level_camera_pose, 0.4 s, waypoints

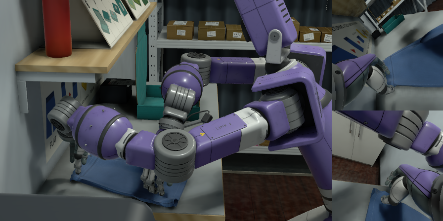R 0 598 1147, 2 100 3, -50 4 -86, 34, tips 15 22 124, 21 71 126, 4 71 125, -12 72 122. L -233 599 1271, -7 100 7, -3 6 -100, 35, tips 15 -22 125, 21 -72 125, 4 -72 125, -12 -72 122. Base. Camera 655, 0 33 94, 100 -1 0
R500650537502600503450504414034t500500500i500500500m500500500r500500500 L442650568493600507497506400035t500500500i500500500m500500500r500500500 B500500500

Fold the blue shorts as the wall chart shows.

R499660536501600503449504414034t500500499i500500499 L442660568492599507496506400035t499500500
